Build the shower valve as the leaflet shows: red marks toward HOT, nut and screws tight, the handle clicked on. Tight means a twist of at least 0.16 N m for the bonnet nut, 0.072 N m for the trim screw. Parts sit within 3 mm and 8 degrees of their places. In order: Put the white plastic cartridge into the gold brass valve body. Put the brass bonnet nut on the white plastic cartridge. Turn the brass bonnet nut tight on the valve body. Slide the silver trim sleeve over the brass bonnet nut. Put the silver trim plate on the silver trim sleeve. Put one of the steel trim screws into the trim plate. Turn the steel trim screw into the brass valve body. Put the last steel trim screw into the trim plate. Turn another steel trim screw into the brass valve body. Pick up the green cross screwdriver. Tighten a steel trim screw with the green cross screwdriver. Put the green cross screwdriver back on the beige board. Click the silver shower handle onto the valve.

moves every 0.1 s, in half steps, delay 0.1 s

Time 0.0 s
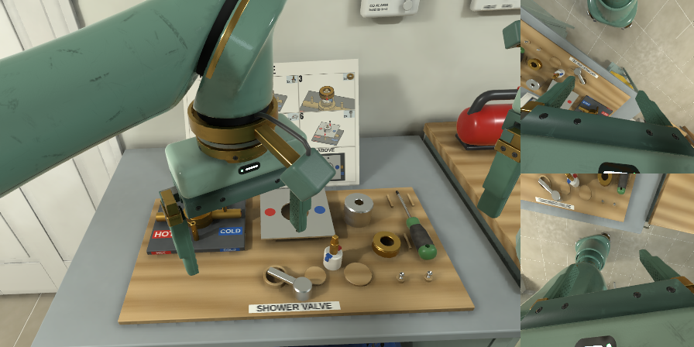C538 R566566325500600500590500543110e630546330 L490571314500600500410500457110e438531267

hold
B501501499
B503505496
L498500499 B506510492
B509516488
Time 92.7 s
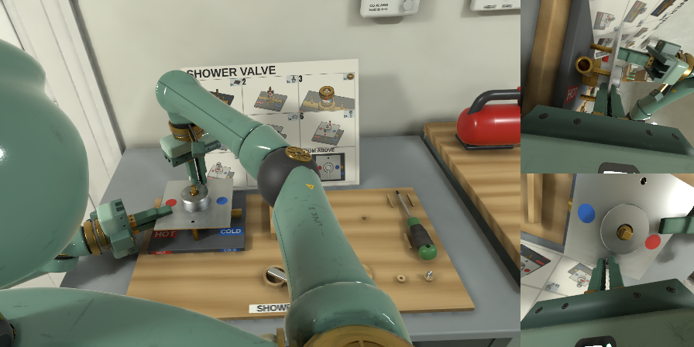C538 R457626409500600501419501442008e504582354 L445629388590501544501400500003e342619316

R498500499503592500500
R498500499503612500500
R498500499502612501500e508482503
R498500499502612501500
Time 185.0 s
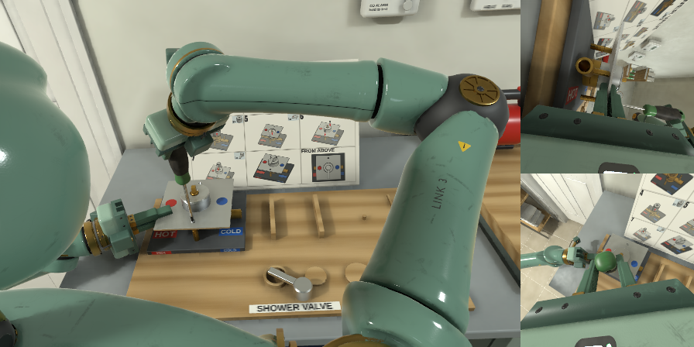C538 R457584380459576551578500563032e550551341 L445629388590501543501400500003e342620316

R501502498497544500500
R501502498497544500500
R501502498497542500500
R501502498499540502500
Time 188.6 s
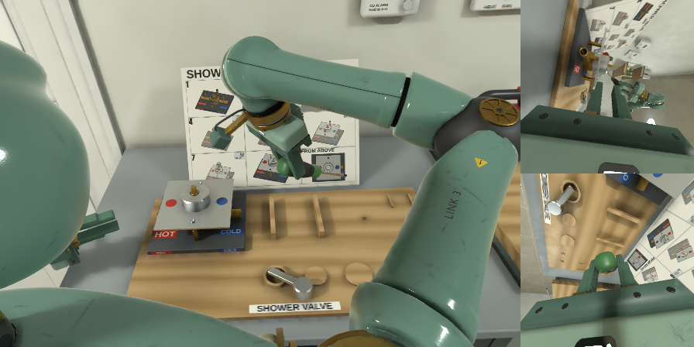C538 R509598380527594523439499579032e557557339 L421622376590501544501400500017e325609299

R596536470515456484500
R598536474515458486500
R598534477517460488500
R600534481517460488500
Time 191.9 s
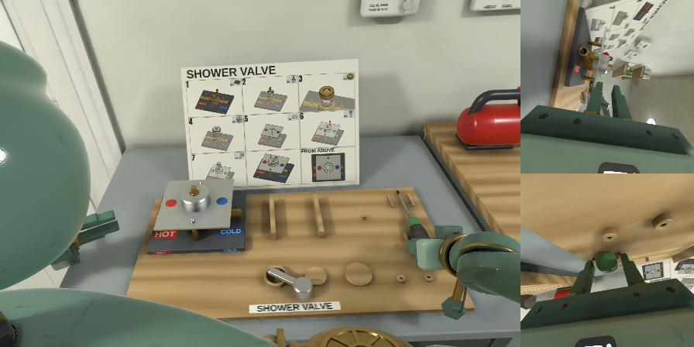C538 R571640372499567574400499499048e591571269 L422622376590501544501400500017e325609299

R498474499e498498489
R494450498497504500500
R476444489487520500500
R452454481478540503506
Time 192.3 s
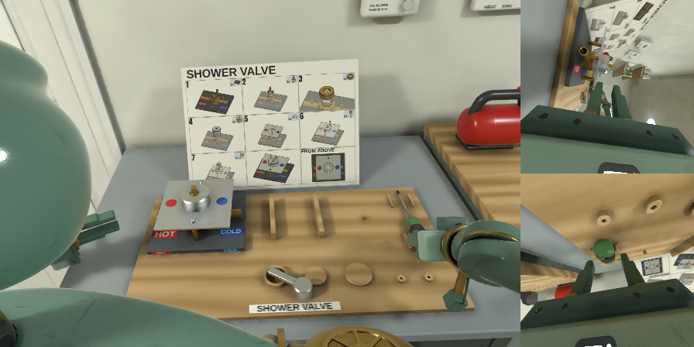C538 R570634372501568573400499502048e591570268 L422622376590501544501400500017e325609299

R437470474472552504500
R429486471471556505500
R426496469470558510500
R423500469472560514500
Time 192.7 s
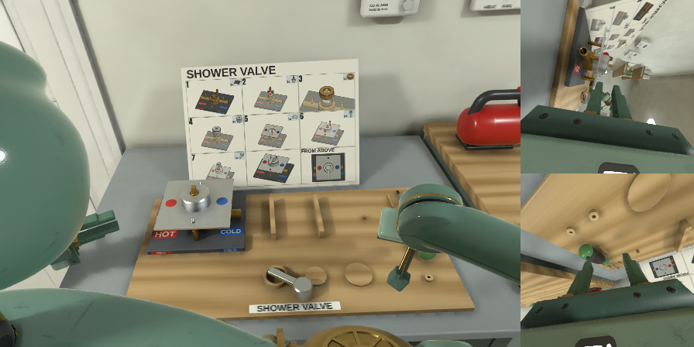C538 R557629366520582554407499537054e591574278 L422622376590501544501400500017e325609299

R420502470474560515500
R417500470475558516500
R416500469477558520500e464510603
R414500468479558524500
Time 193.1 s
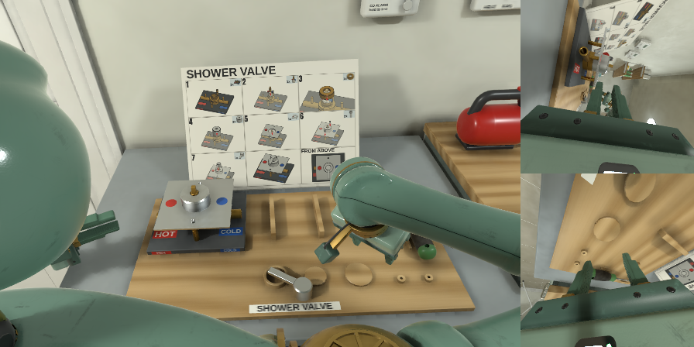C538 R540629360526593527431499572054e587583302 L422622376590501544501400500017e325609299

R413500469482558527500
R412502471484560528500
R412508471487560530500
R412512474490558530500
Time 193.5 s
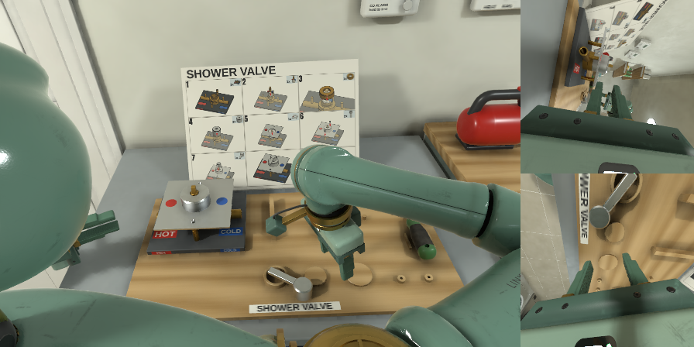C538 R522629353515599507466499594054e580581317 L422622376590501544501400500017e325609299

R430522480495544524500
R451530485497530518500
R474522491
R490508497499506504500
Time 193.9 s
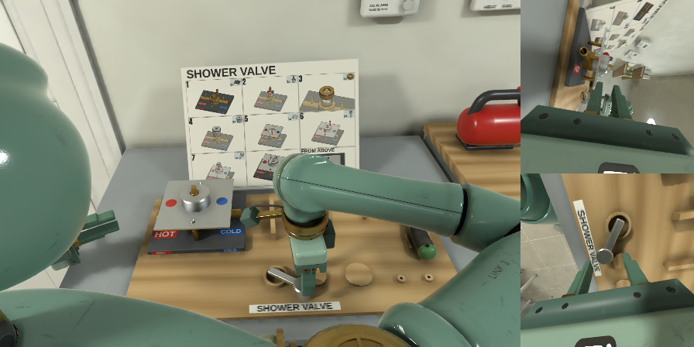C538 R510634350502600501492499600054e576584322 L422622376590501544501400500017e325609299

hold
hold
R504514495
R503528492500498500500
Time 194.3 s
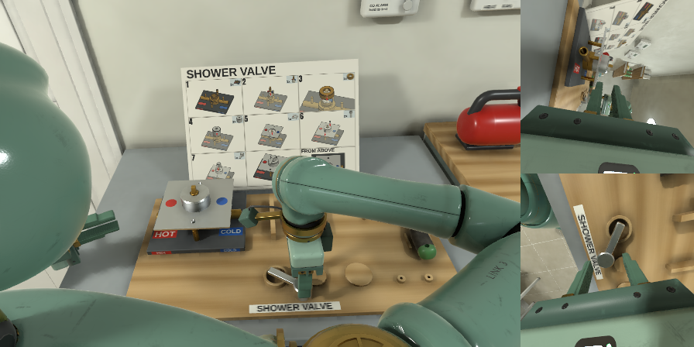C538 R509635350500600500495500600054e576584323 L422622376590501544501400500017e325609299

R503532492
R501524498
R500514500
hold
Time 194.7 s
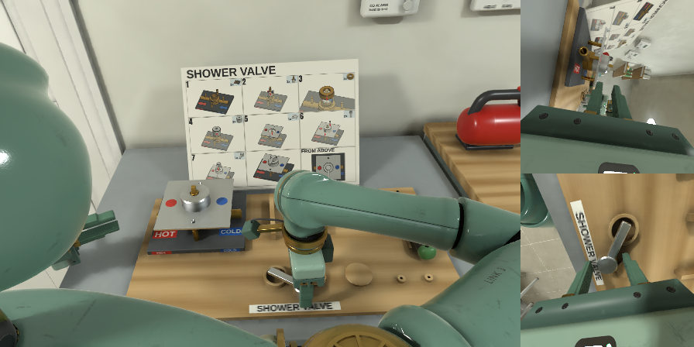C538 R509641349500600500494500600054e577588321 L422622376590501544501400500017e325609299

hold
R501498498500500500460
R501498498500500500460
R500498500500500500460
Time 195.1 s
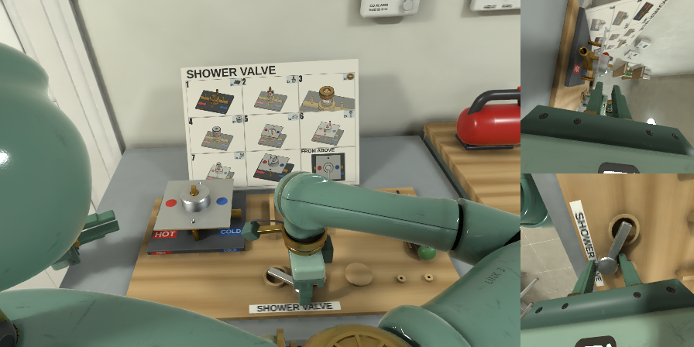C538 R509641349500600500494500600033e577588321 L422622376590501544501400500017e325609299

R500500500500500500490
R500500500500500500490
R501498498500500500490
hold
hold
R498500499
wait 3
R492476507500494500500
